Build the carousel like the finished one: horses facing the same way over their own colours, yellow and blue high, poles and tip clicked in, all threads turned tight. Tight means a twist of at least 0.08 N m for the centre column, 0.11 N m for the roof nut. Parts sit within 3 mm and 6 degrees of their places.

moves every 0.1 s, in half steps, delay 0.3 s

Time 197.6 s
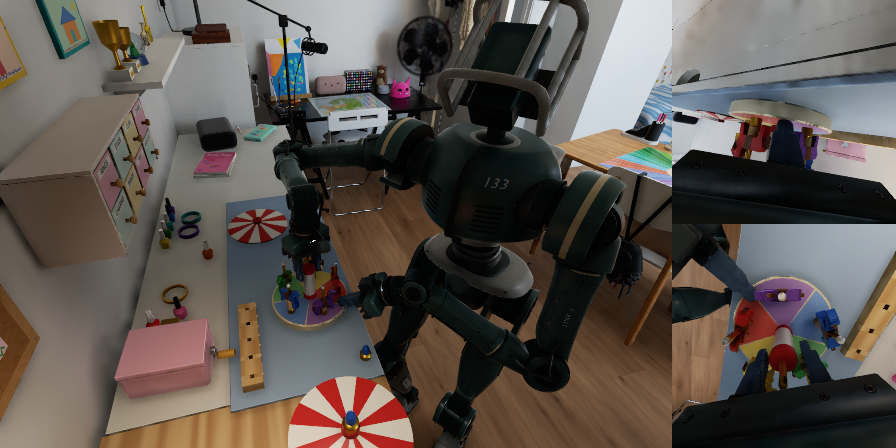C536 R482659419499600499437499423044e466614493 L502677413422555530464500407000e607673364

R498502501500390500500
R500500500500390500500
R500500500500388500500
R499500498500388500500
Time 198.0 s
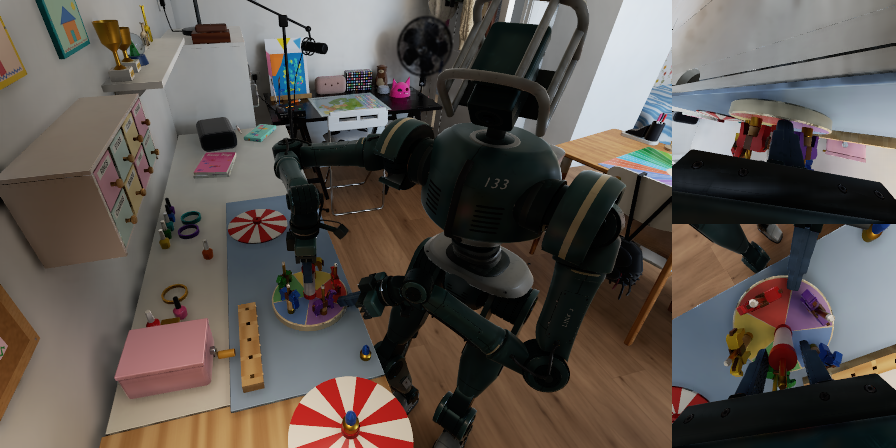C536 R482659419500600499515499401044e466613492 L502677413422555530464500407000e607673364

R498500501500388500500e499492503
R498500501500388500500
R500500500500390500500
R499502498500390500500
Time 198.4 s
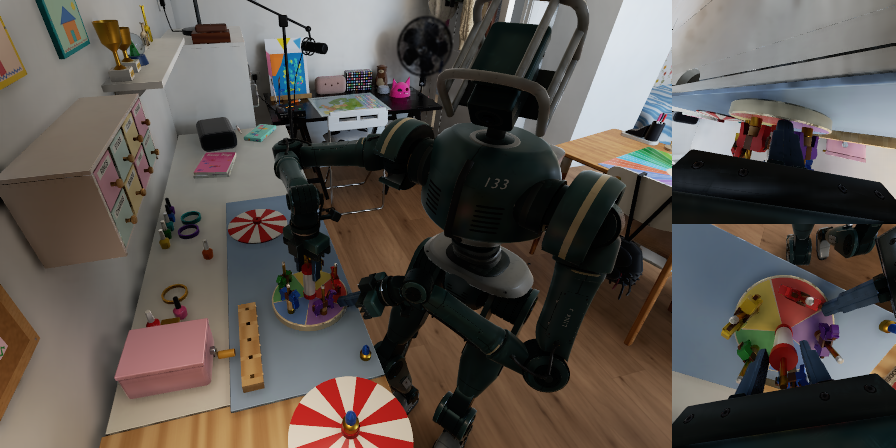C536 R482659419499600499583500444044e466613492 L502677413422555530464500407000e607673364

R499502498500388500500
R500500500500388500500
R500500500500388500500e499494503
R498500501500390500500
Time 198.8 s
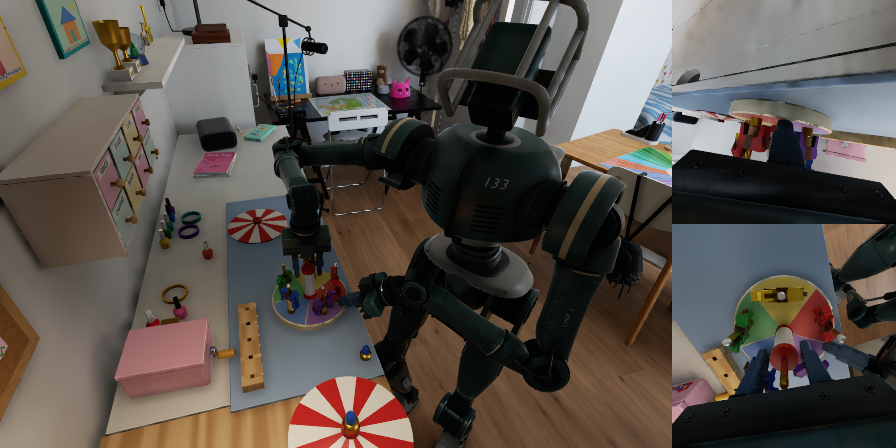C536 R482659419499600499597501523044e466612493 L502677413422555530464500407000e607673364

R497500499500388500500
R500502500502388499500
R500502500502390499500
R500502500500390500500
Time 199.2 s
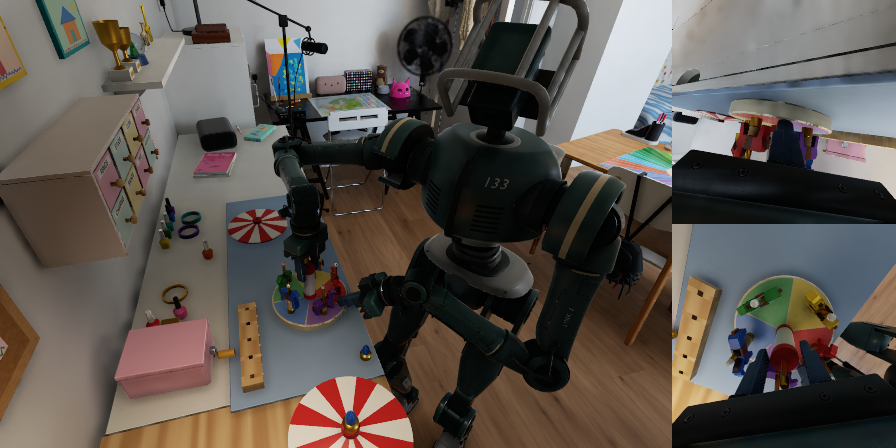C536 R482659419499600499556502583044e466611493 L502677413423555530464500407000e607673364

R499500498500388500500e498492501
R499500498500388500500
R498500501500390500500
R498500501500390500500
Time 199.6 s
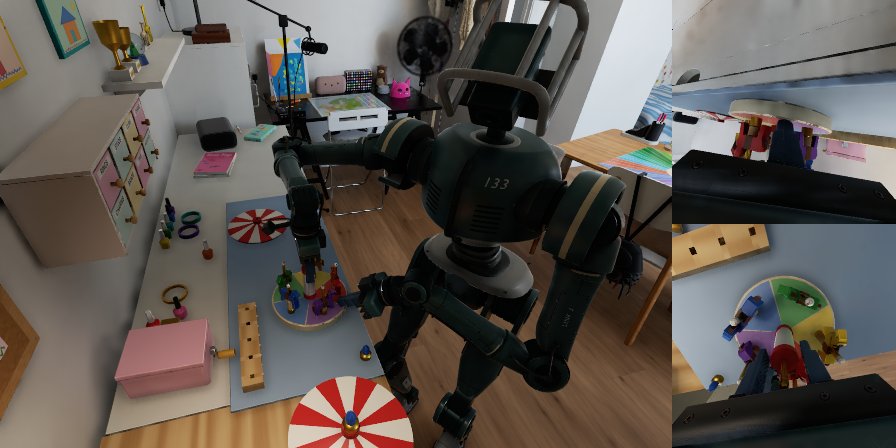C536 R482659419499600499467501594044e466612493 L502677413422555530464500407000e607673364

R500500500500388500500
R499502498500402500500
R499502498500444500500
R500500500500482500500
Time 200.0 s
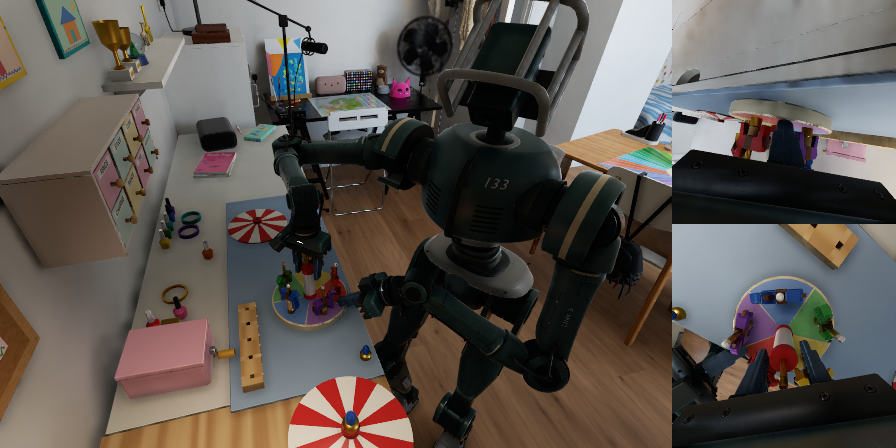C536 R482659419499600499408500540044e466611493 L502677413422555530464500407000e607673364

R500500500
hold
hold
R497500499500500500460
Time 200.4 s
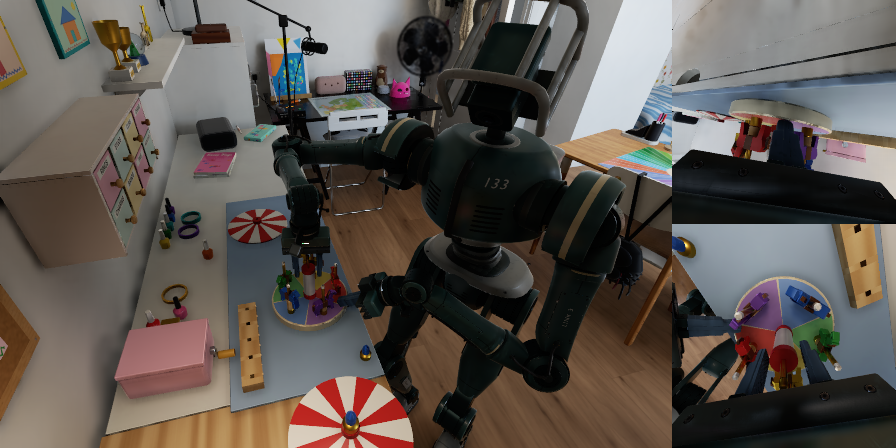C536 R482659419500600499400499494044e466611493 L502677413422555530464500407000e607673364

R498500501500500500460
R500500500500500500461
hold
R497500499500502500500
R497500499500534500500
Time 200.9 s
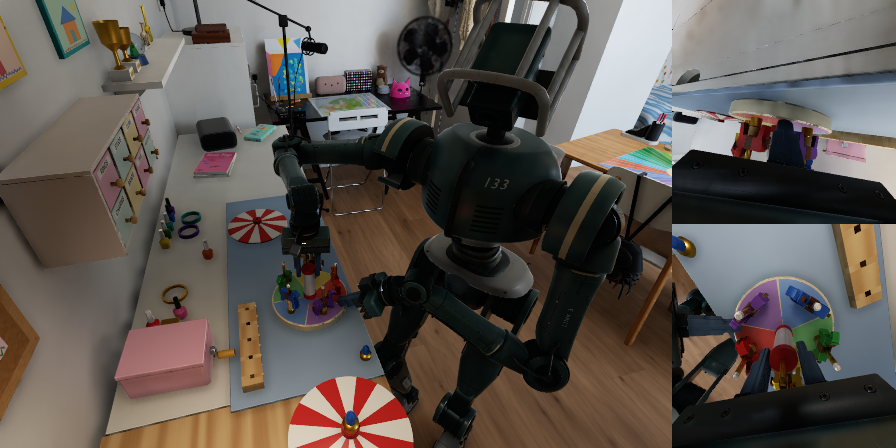C536 R482659419499600499400499494035e466611493 L502677413422555530464500407000e607673364

R497500499500578500500e500496500
R498500501500604500500
R498500501500610500500
R500500500500610500500
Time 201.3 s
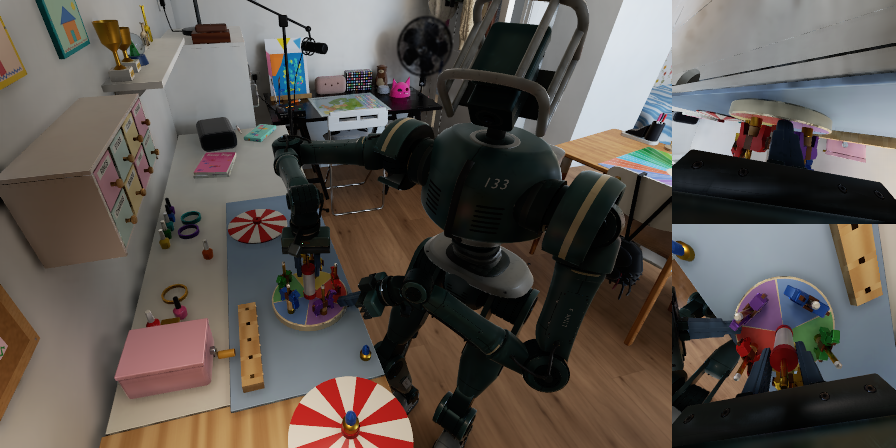C536 R482659419500600499400500498033e466611493 L502677413422555530464500407000e607673364

R500500500500610500500
R499500498500612500500
R499500498500612500500e498494501
R500500500500612500500
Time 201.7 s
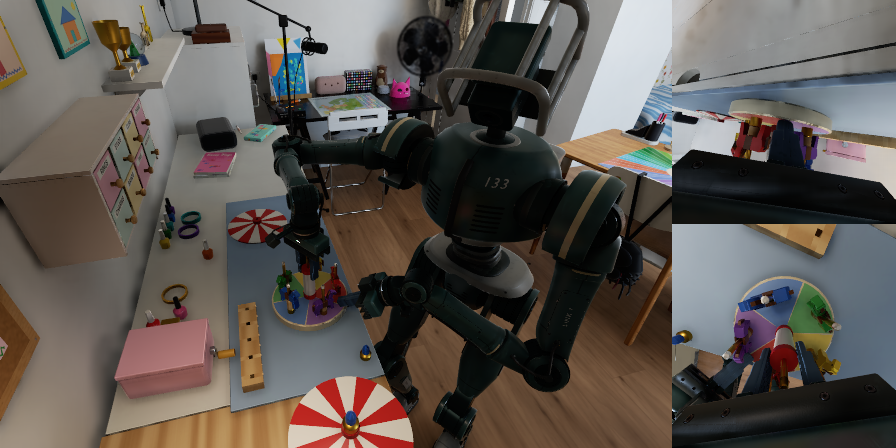C536 R482659419499600499426500567033e466611493 L502677413422555530464500407000e607673364

R499500498500612500500
R499500498500612500500
R499500498500610500500
R499500498500610500500
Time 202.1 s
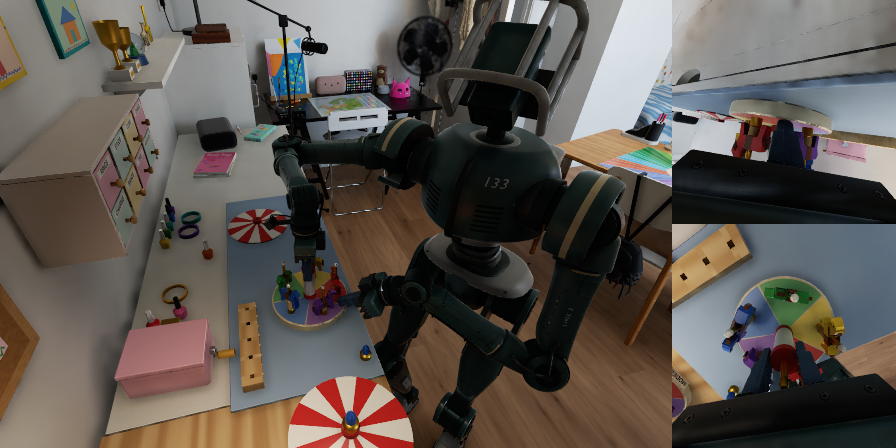C536 R482659419499600499500501600033e466611493 L502677413422555530463500407000e607673364

R499500498500612500500
R499500498500612500500
R499500498500612500500
R498500497500610500500e499496498
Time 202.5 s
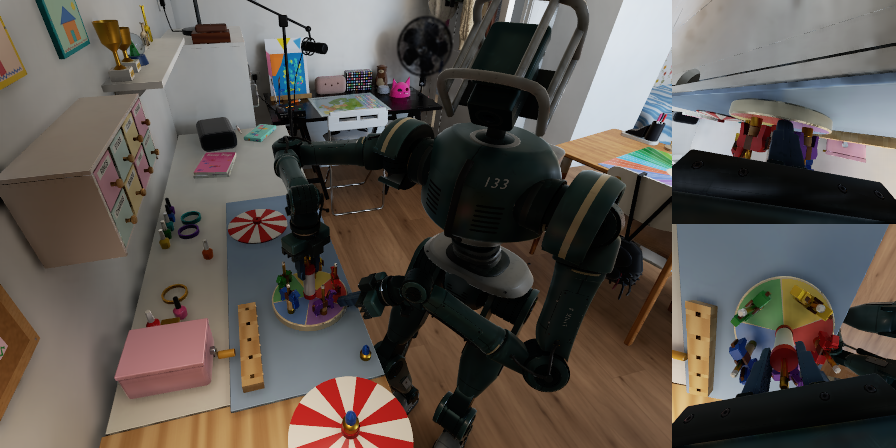C536 R482659419499600499574501568033e466612493 L502677413422555530464500407000e607673364

R498500497498612501500
R498500497498612501500
R498500497500610500500
R498500497500610500500
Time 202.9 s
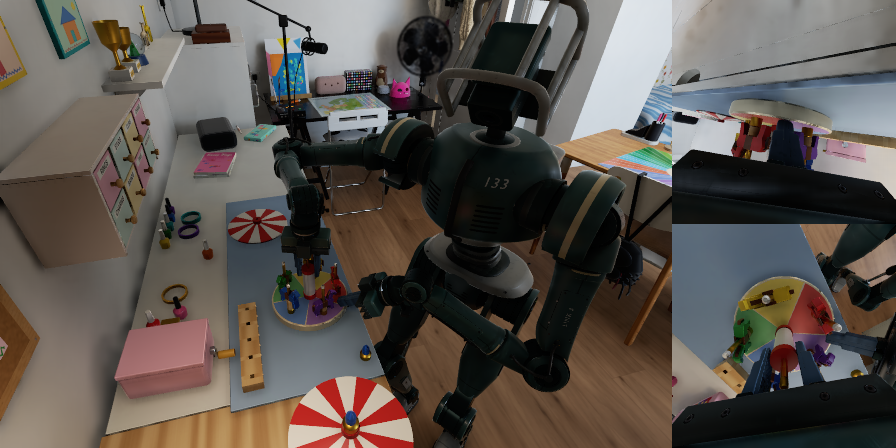C536 R482659419499600499598500481033e466612493 L502677413423556530464500407000e607673364

R496500498500612500500
R496500498500612500500
R496500498500612500500
R496500498500612500500e499494498
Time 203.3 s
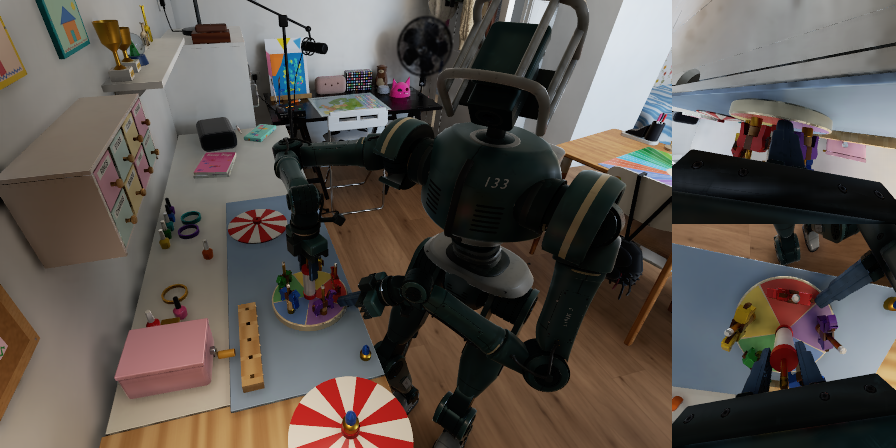C536 R482659419500600499561500421033e466613493 L502677413422555530464500407000e607673364

R497498499500612500500
R497498499500612500500
R497498499500610500500
R497498499500578500500
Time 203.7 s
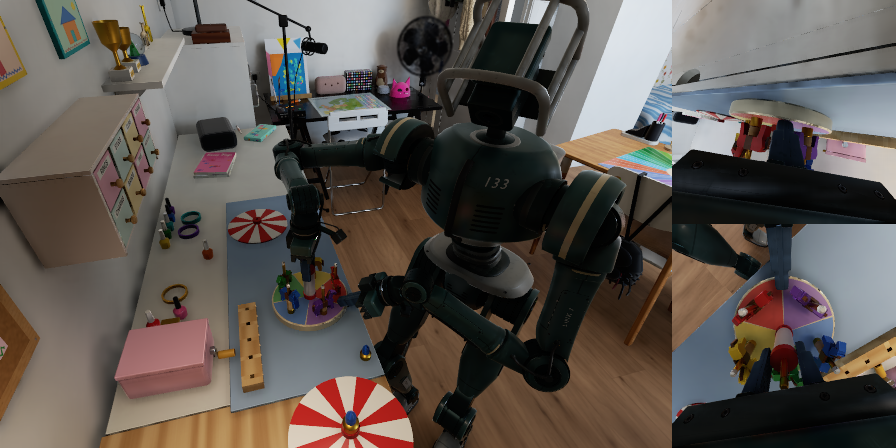C536 R482659419500600499482499402033e466613492 L502677413422555530464500407000e607673364

R497498499500534500500
hold
hold
R497498499500498500511
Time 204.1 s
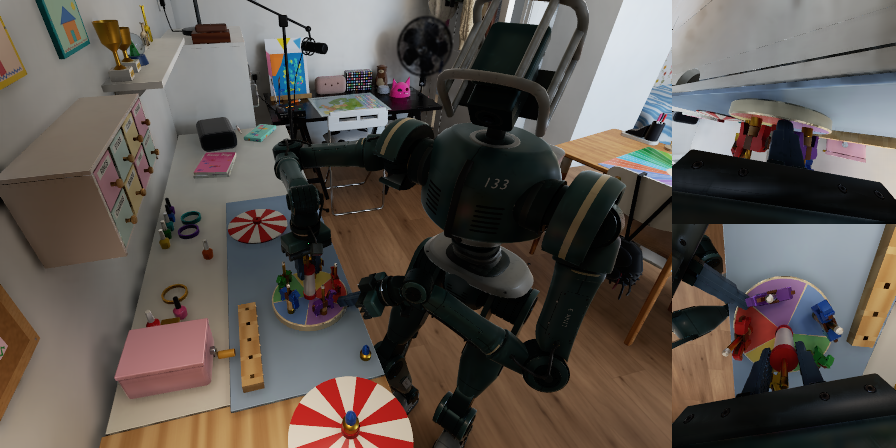C536 R482659419500600499414499448033e466614493 L502677413422555530464500407000e607673364

hold
hold
R500502500500500500500
R500502500500488500500
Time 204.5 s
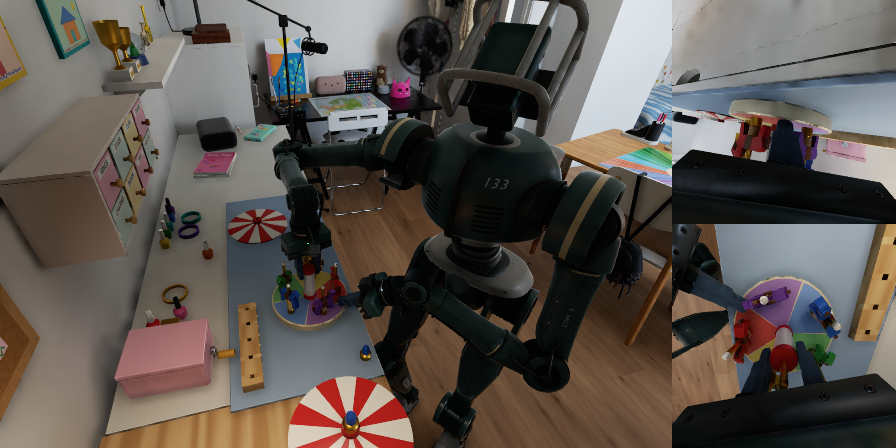C536 R482659419500600499413499451033e466614493 L502677413422555530464500407000e607673364

R500502500500452500500
R500500500500420500500
R500500500500406500500
R500500500500402500500
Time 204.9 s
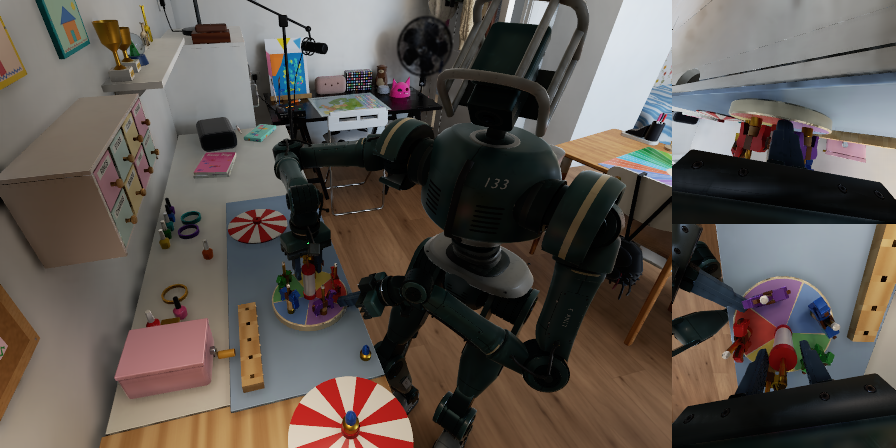C536 R482659419499600498413499450044e466614493 L502677413422555530464500407000e607673364

R498502501500402500500
R498502501500404500500
R499500498500404500500e498492501
R499500498500404500500
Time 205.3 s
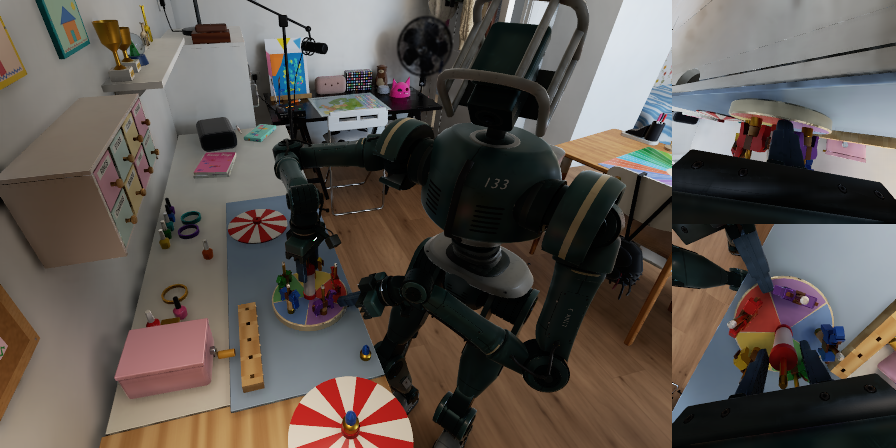C536 R482659419500600499464499407044e466614493 L502677413422555530464500407000e607673364

R500500500500404500500
R500502500500402500500
R498500501500402500500
R498500501500404500500
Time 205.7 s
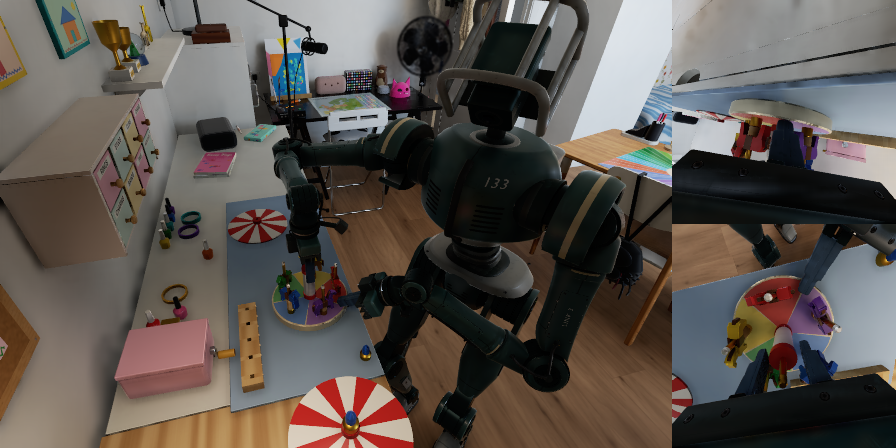C536 R482659419500600499535499406044e466613493 L502677413422555530464500407000e607673364

R499500498500404500500
R499500498500414500500
R500500500500452500500
R500502500500486500500
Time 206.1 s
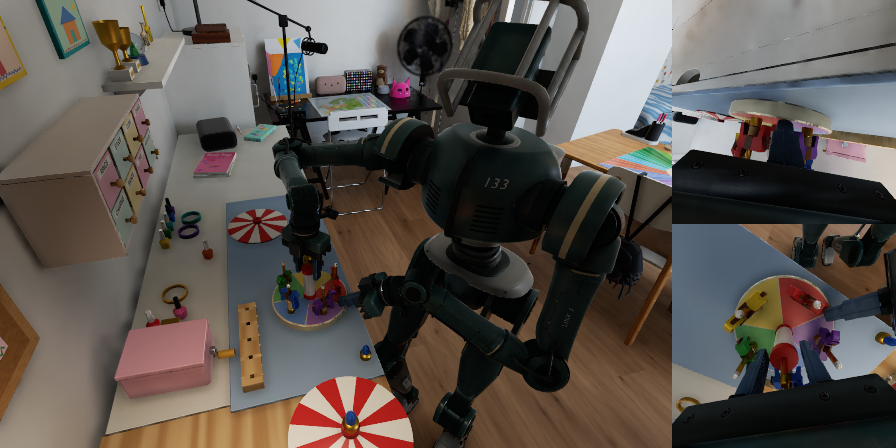C536 R482659419500600499588500453044e466613493 L502677413422555530463500407000e607673364

hold
R497500499500500500500
hold
R500500500
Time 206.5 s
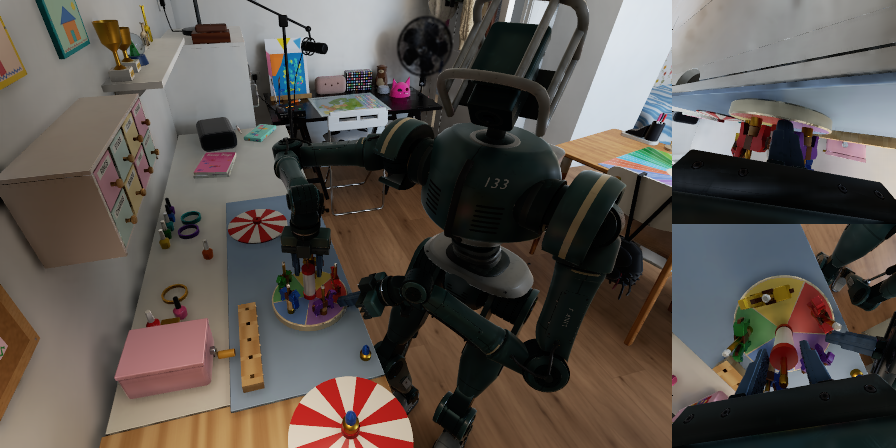C536 R482659419499600499600501491044e466613492 L502677413422555530464500407000e607673364

R500502500500500500460
R500502500500500500460
R500500500500500500462
hold
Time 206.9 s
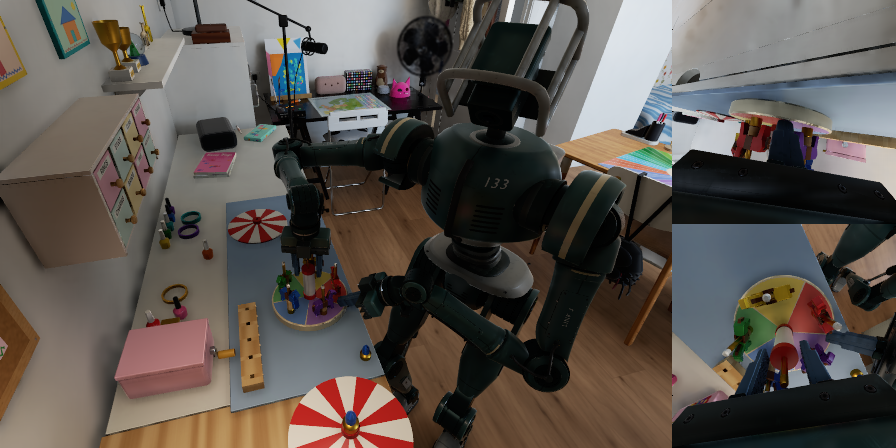C536 R482659419499600499600501491043e466613492 L502677413422555530464500407000e607673364

R498500501500512500500e499492503
R498500501500546500500
R497500499500578500500
R500500500500592500500
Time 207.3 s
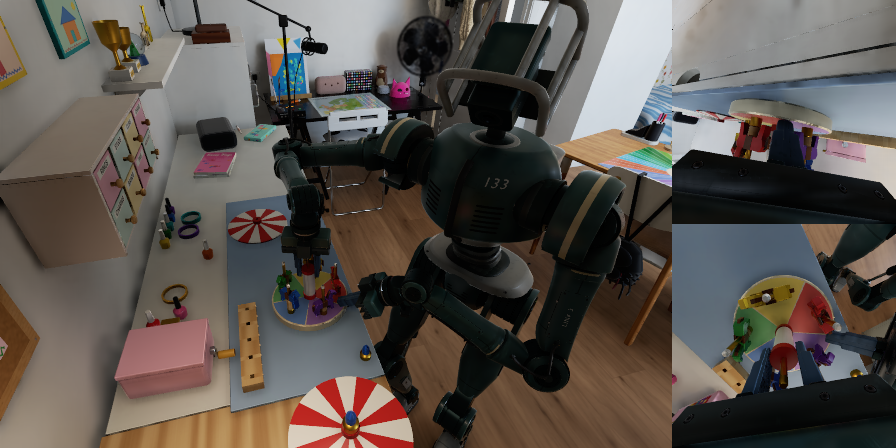C536 R482659419499600499600501491033e466613492 L502677413422555530464500407000e607673364

R500500500500594500500
R500500500500592500500
R500500500500592500500
R499500498500592500500
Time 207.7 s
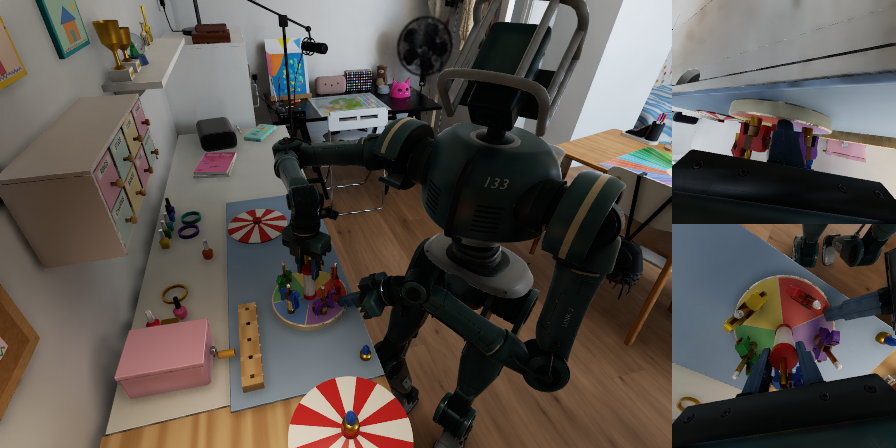C536 R482659419499600499579500438033e466613492 L502677413422555530463500407000e607673364

R499500498500594500500e499494498
R499500498500594500500
R499500498500594500500
R499500498500594500500
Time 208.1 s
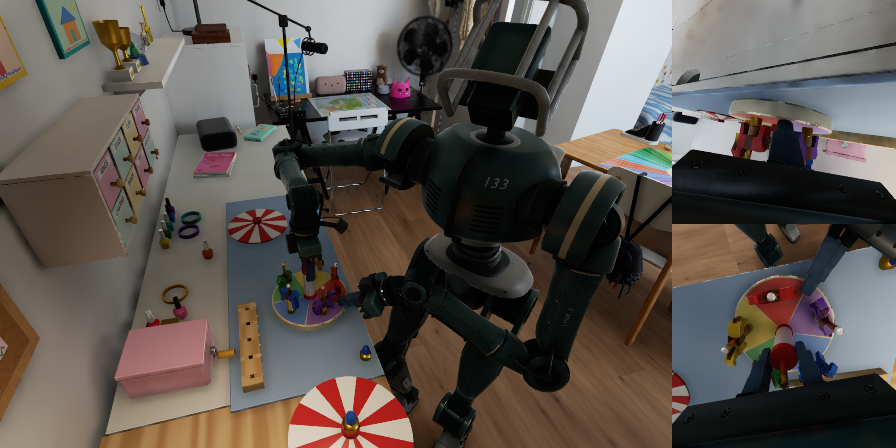C536 R482659419499600499522499402033e466614492 L502677413423555530463500407000e607673364

R499500498498584501500
R499500498498550501500
R499500498500520500500
hold
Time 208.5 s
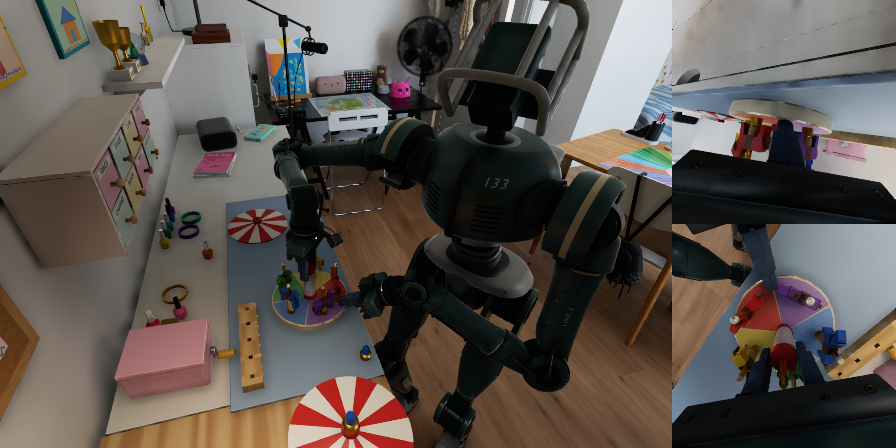C536 R482659419500600499456499410034e466613492 L502677413422555530464500407000e607673364

hold
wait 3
R499500498500502500512 L505504497
R499498498 L513492494
R499488498 L528474488
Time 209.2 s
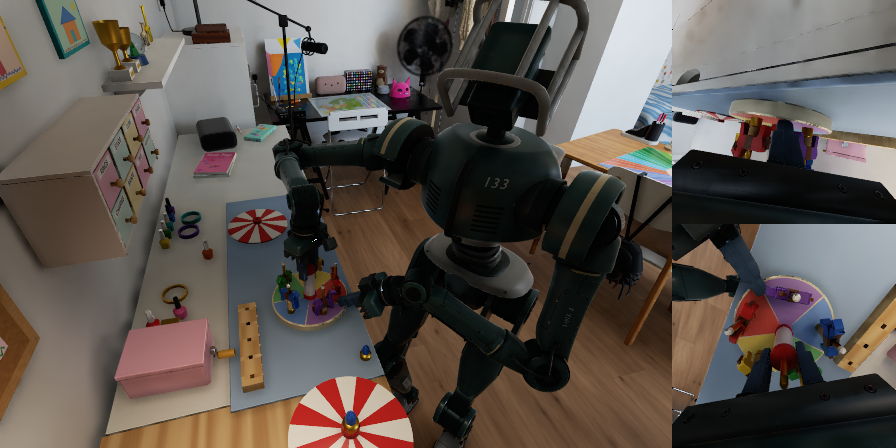C536 R482659419499600499444499417033e466613493 L502677413422555530464500407000e607673364

R500472500500500500503 L542458481
R500450500 L553460464
R498434501 L555466449
R495434508 L553474429
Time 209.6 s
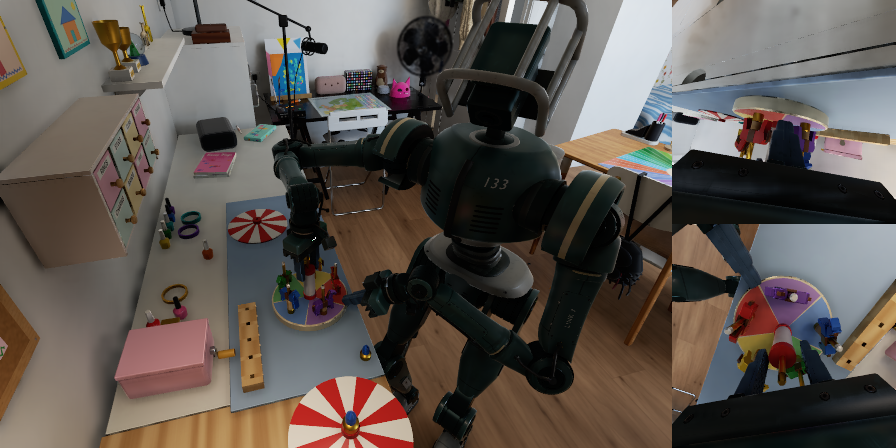C536 R482658419499600499443499418045e466613492 L505675412423557530464500407000e608672363

R489446521 L547478417
R475460546 L544478411
R461472569 L544478411
R451486585 L544480411
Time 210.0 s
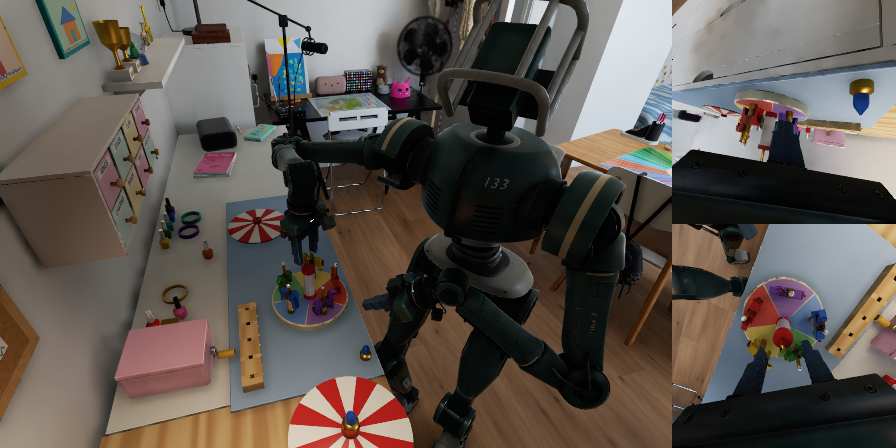C536 R481644420499600499444498417048e465609491 L518667398424557530464500407000e618669353

R448498591 L544480411
R448508594502502499500 L543480410
R448514594 L544480409
R447518592 L544480409
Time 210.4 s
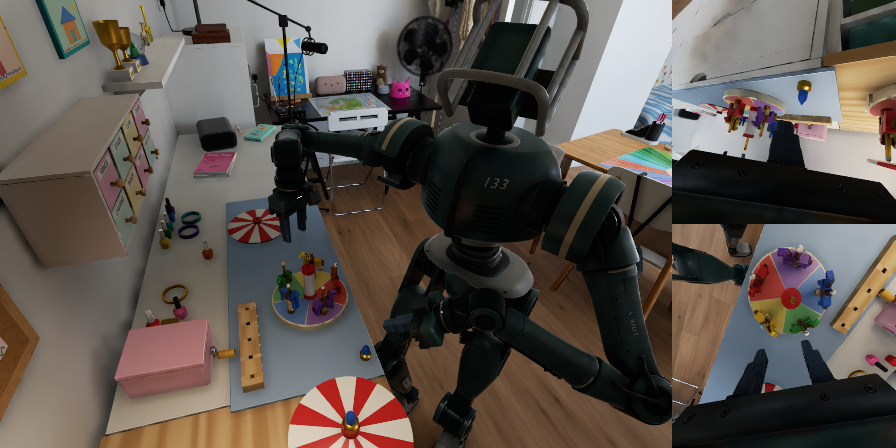C536 R474639433499600498444498417048e470605506 L526663381424557530464500407000e634658340

R447522592 L545480413
R448526591 L540482421
R448528591e549486545 L534484429
R449532588e542490533 L525490449
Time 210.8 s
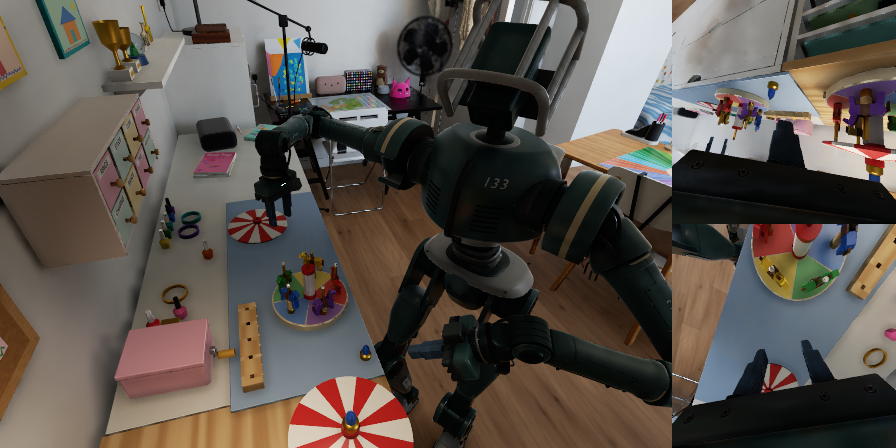C536 R462641453500600499443499418048e482600525 L536658361424557530464500407000e651642332

R451534587e537486526 L514494470
R452538589 L506498487
R451542587
R453546583502500499500
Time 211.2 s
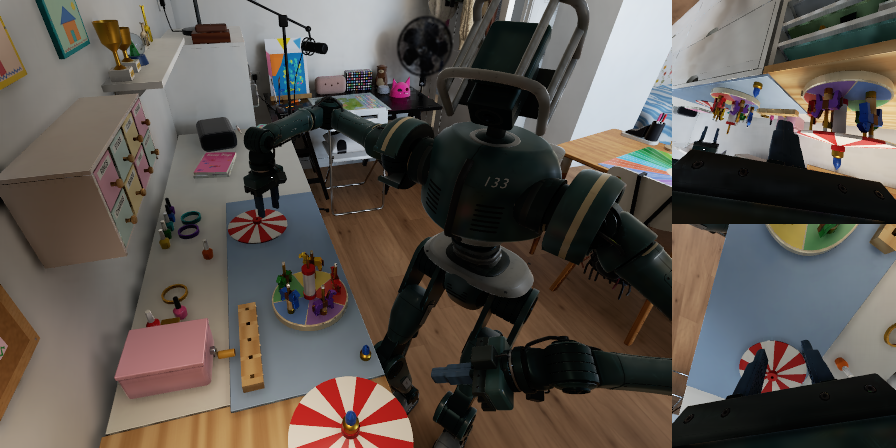C536 R449648475500600499443499418048e494597535 L544655346424557530464500407000e661629331

R455552580
R458560573
R464566563
R476566541
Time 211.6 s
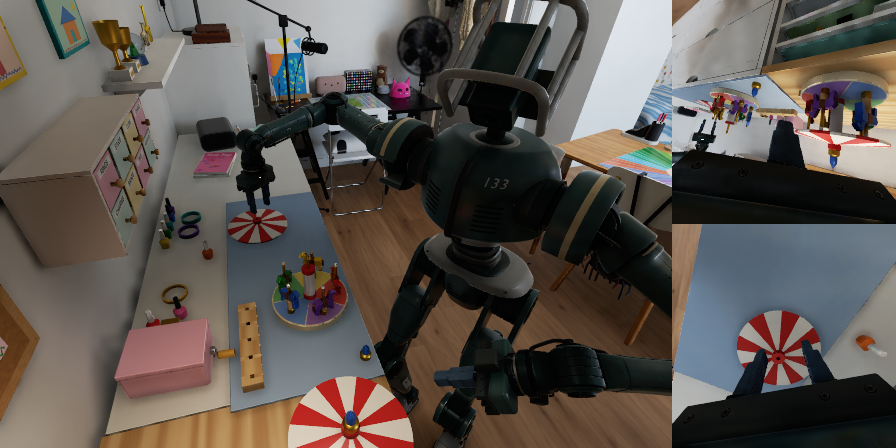C536 R440657491500600499443500418048e498594538 L545654345424557530464500407000e661628331

R489560521
R497546507
R500532500
R500518500
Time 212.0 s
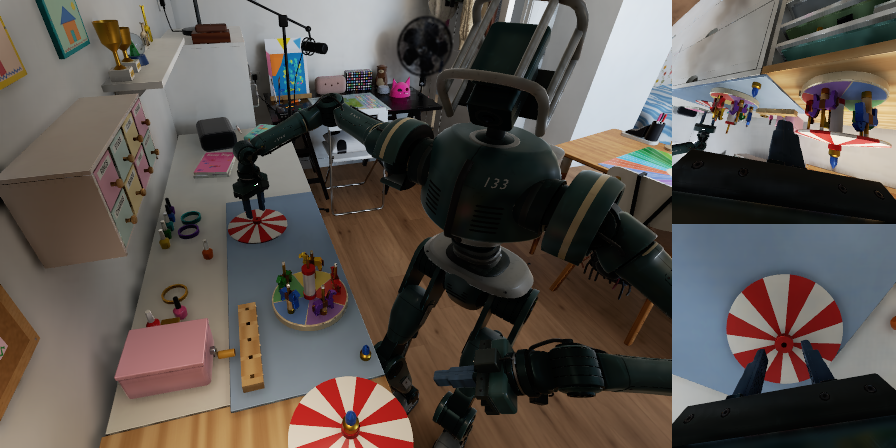C536 R431672505501600500443500418048e496594537 L545654345424557530464500407000e661628331

R500506500
hold
hold
hold
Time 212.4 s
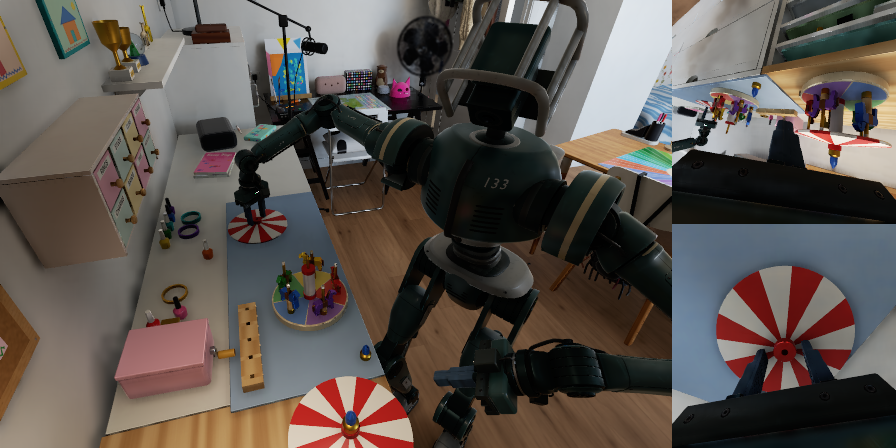C536 R431678506500600500443500418048e495595535 L545655345424557530464500407000e661628331

R501504497500498500500
R501506494500498500460
R502506496500500500460
R500502500501500502460
R500500500501500502464
hold
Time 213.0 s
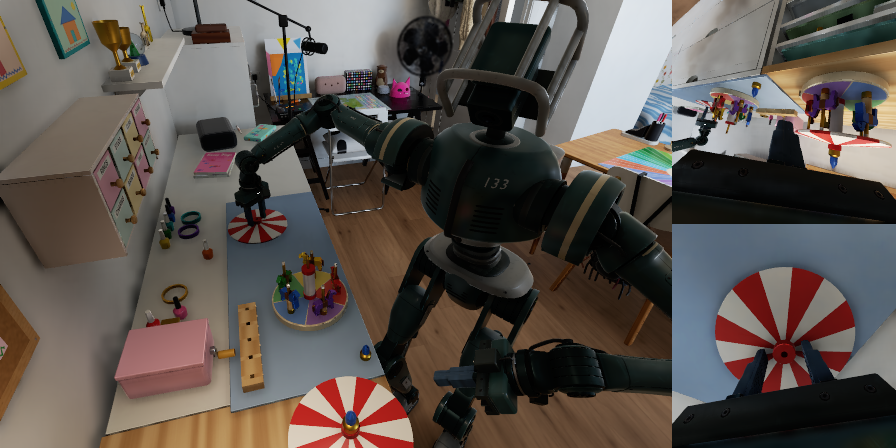C536 R431679505500600500444500417048e494595535 L545654345424557530464500407000e661628331

hold
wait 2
R500486500
R501470494
R511448479e517502513
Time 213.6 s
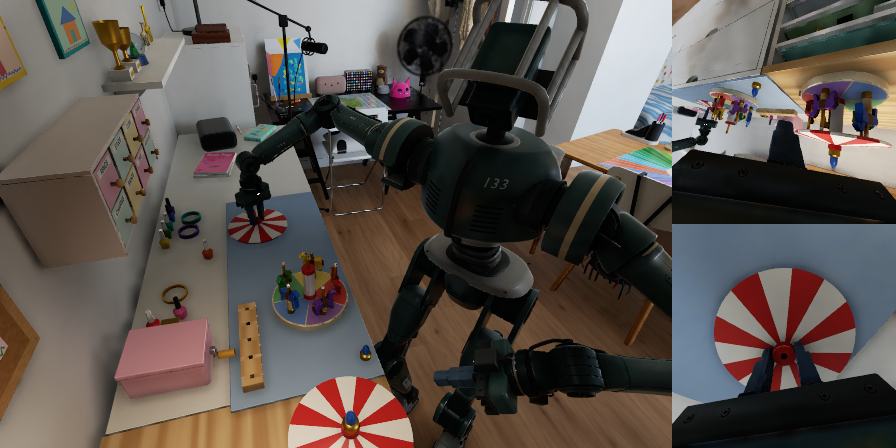C536 R432679505500600500444500417029e494595535 L545654345424557530464500407000e661628331

R521434461499498498500e516500511
R532428442
R541432430500498500500
R546436422500496500500
